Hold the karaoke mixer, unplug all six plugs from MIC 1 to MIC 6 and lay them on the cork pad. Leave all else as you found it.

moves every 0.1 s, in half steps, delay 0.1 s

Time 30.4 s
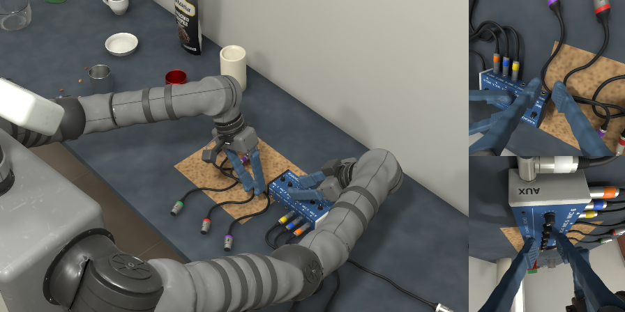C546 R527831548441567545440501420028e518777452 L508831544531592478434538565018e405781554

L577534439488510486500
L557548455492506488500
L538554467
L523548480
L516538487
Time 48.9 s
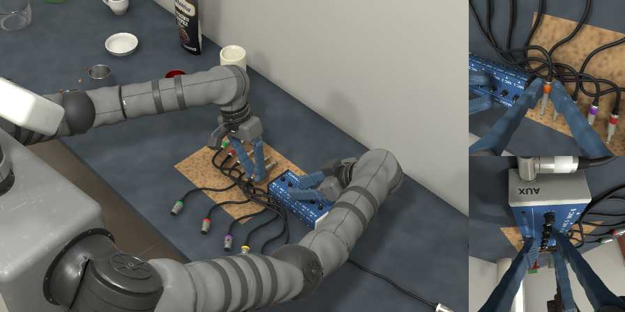C546 R527831548441567545440501420028e518777452 L509835564523596484431527567011e411774555

L537540538509496503500
L521544520
L509540511504498499510
L502528506
L497518507
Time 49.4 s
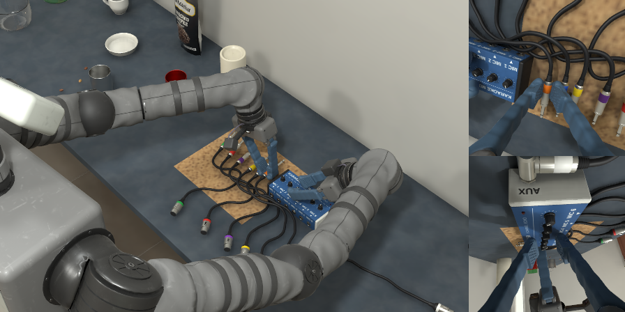C546 R527831548441567545440501420028e518777452 L512841568522597488430524567011e418772551

hold
hold
hold
hold
hold
R498520494 L501478502
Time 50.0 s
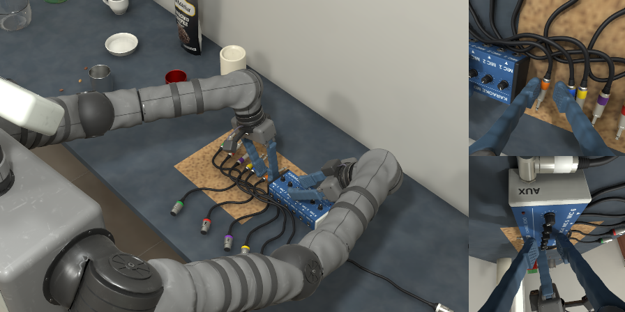C546 R527831548441567545440501420028e518777452 L511842568523597488430524567021e418773551

R501498497 L499450506
R502474499 L489418517
R506450494499500498532 L470406530500500500539
R523424480 L445410551
R542418462 L426422566
